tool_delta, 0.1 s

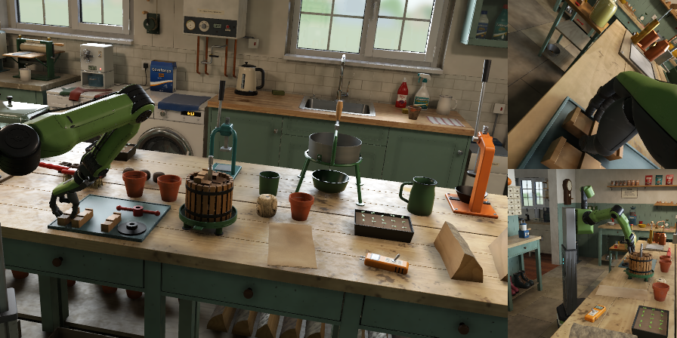R -568 729 1536, -3 99 10, -99 -5 13, 31, tips 15 24 124, 23 69 125, 6 70 125, -10 40 66. Base. Camera 766, 2 33 95, 100 -7 0

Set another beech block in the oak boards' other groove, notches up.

R501500503502497502501t500500500m500501500r500500499 B500500500
